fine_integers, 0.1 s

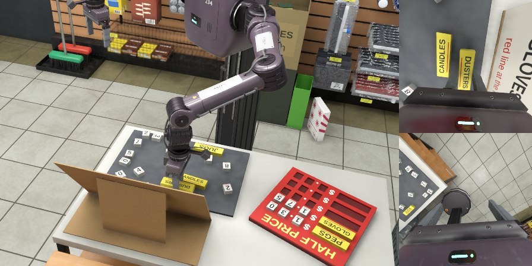R 463 -202 331, 0 0 -100, 0 -100 0, 110. L 512 354 51, 0 0 -100, 84 55 0, 31. Base. Camera 1156 1171 1084, -52 -59 -62, -77 63 5
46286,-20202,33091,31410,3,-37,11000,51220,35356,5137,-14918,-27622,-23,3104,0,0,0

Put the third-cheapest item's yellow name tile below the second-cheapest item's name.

46252,-20200,33112,31415,3,-14,11000,49673,37220,6547,-15155,-27484,-10,2105,-3,0,-2
